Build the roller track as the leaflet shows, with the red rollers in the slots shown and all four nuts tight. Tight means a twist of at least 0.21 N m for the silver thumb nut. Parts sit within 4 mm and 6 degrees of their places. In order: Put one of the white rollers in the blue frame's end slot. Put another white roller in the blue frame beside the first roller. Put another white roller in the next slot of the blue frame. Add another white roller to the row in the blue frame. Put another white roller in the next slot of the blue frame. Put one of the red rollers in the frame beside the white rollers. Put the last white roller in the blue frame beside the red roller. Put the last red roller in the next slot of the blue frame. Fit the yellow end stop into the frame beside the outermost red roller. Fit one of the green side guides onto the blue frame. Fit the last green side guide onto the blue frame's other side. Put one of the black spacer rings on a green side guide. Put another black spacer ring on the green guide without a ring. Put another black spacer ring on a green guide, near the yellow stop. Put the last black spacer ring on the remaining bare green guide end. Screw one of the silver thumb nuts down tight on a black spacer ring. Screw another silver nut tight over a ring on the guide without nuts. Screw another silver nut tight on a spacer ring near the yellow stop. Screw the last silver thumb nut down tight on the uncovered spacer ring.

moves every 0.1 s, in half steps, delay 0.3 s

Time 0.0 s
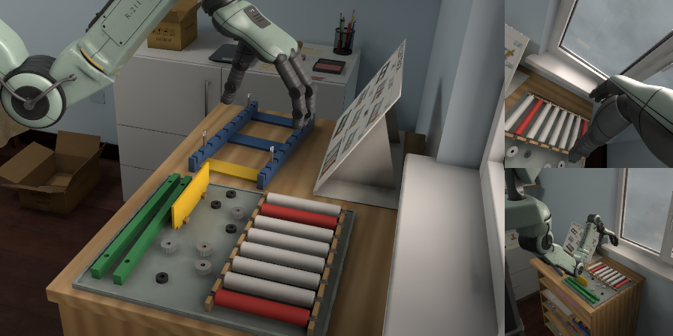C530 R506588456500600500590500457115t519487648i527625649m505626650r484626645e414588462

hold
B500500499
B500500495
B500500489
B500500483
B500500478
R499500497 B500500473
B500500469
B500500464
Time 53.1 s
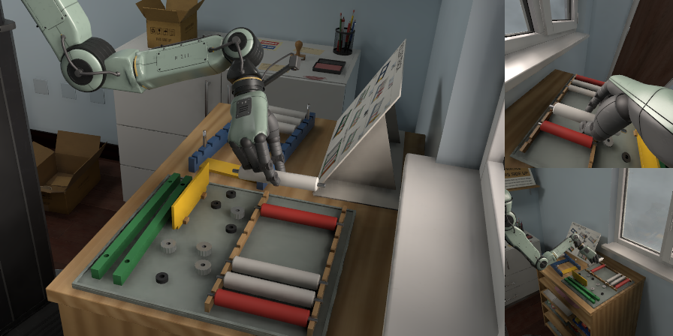C530 R514636490542590487468502405010t520536648i521576650m508554575r486552567e413603541

R495502608
R494502608502502501500
R493500609502502501500
R495500608503502499500
R495500608503504499500
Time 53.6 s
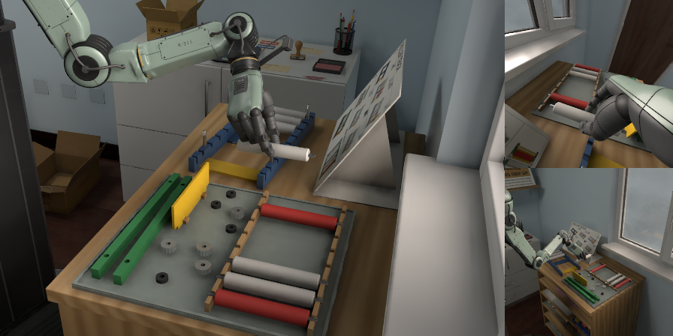C530 R513636520543589487466503406010t520536648i521576650m508554575r486552567e411604551

R494500608
R494500608501502498500
R495502608503502499500
R495504608
R495514604502502501500
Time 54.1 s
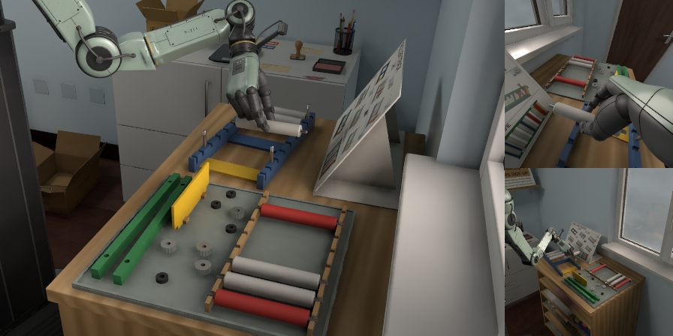C530 R511636553544589486463504407010t520536648i521576650m508554575r486552567e414601562

R496536589498502504500
R496552569497502505500
R499556539499500506500
R500548513499500506500
R498526499500500504500
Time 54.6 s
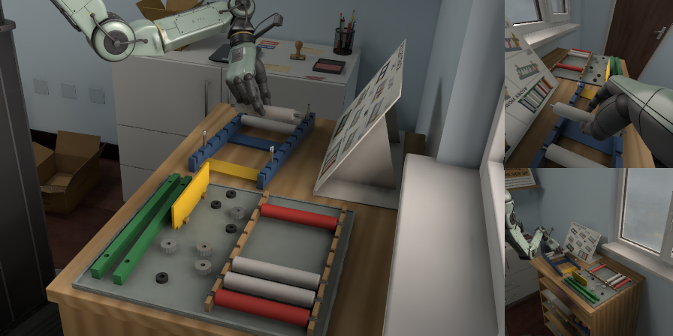C530 R510642577542589484461502408010t520536648i521576650m508554575r486552567e419595575

R499506497
hold
hold
R501500503
R501502503500502500500
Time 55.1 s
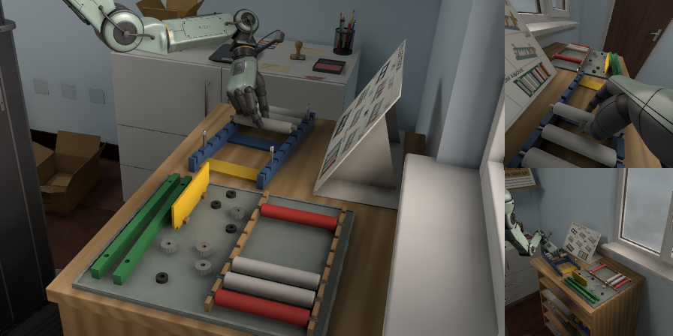C530 R509651580539591483460500408010t520536648i521576650m508554575r486552567e421593577

R500504500
R501506498
R499506497
R498506499
R497510501
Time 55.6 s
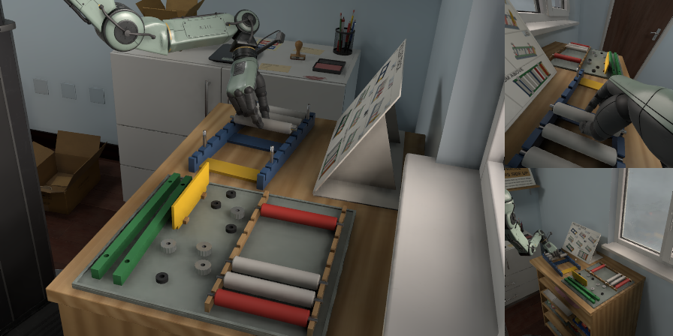C530 R510651580539591483460500408010t520536648i521576650m508554575r486552567e422592577

R500514500
R500516500
R500516500t503514496i501488497
R500510500t501505499i500496499
R500504500t500499500i501500500
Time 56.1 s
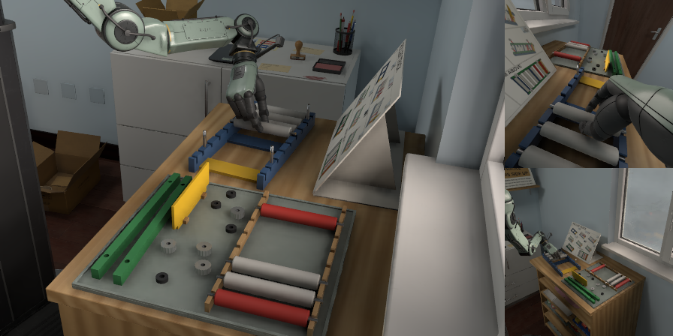C530 R509655580539591483460500408010t520536648i521576650m508554575r486552567e422592577

Ri501500500
Rt500499500i500500499
R500502500t500499500i500500499
Rt500499500
Rt500498500
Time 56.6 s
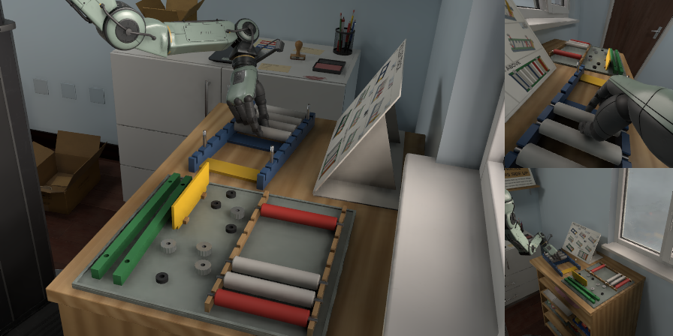C530 R510657580539591483460500408012t521535649i522578650m508554575r486552567e423592577

Rt499498500
R500490500i499500500
R500466500501500498500t499498500
R499440493502500496500t500498500m500499503r500499502
R499424475503500495500t500499500i500500501m500498508r500497507
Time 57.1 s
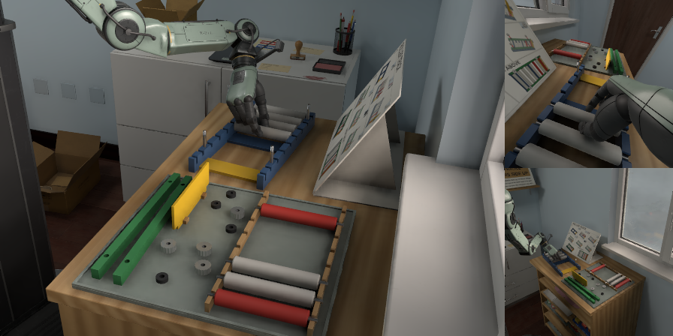C530 R510656580539591483460500408014t520534648i521579649m508554575r486552567e423592577

R500426449i500501501m500498509r500497509
R501450419501498498500m500501506r500498508
R503474400m500501504r500500505
R504488393m500500503r500500503
R504494393498498499500m500500503r500500502
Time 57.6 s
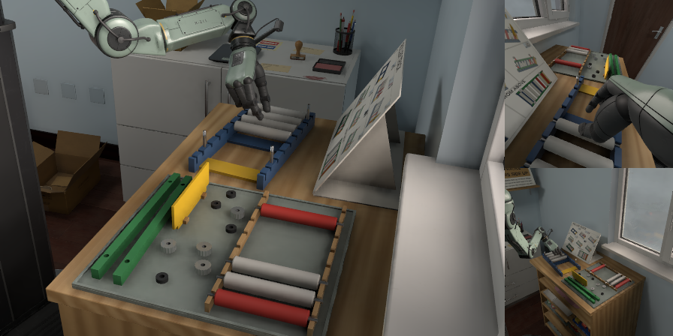C530 R510639572542590485461503408015t520532648i521580650m508552584r486549575e417598570

R503498395m500500503
R500500396497498501500r500500501
R503500395497498501500
R502500393498498499500
R502500393498498499500
